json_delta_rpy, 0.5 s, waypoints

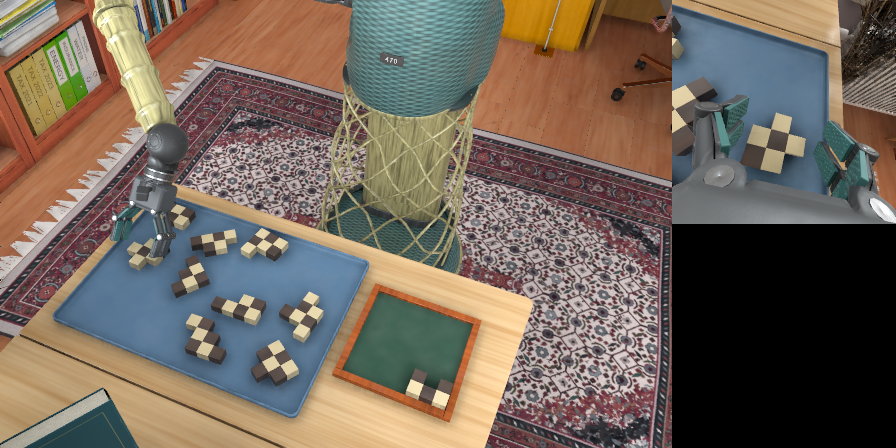R 811 -362 55, 67 -5 -74, -7 -100 1, 93. Camera 1443 337 1057, -63 -24 -74, -37 93 2

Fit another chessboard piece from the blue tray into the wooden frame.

{"arm": {"position": {"x": 0.2, "y": 0.5, "z": -11.4}, "rotation": {"roll": 0.0, "pitch": -0.1, "yaw": 0.0}}}
